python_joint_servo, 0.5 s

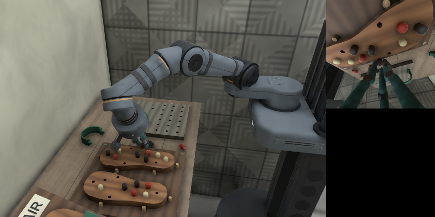R joints -2 -43 58 55 -53 111 81, 542 211 39, -8 -48 -87, 92 29 -24, 19. Torso joints 693. Camera 339 926 648, 15 -83 -54, -98 -17 0
arm.servo_j([-0.041, -0.744, 1.019, 0.962, -0.918, 1.932, 1.422])
arm.gripper.move(0.019)
torso.move(0.693)

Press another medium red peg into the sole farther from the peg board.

arm.servo_j([0.267, -1.029, 0.874, 1.087, -0.623, 1.626, 1.516])
arm.gripper.move(0.017)
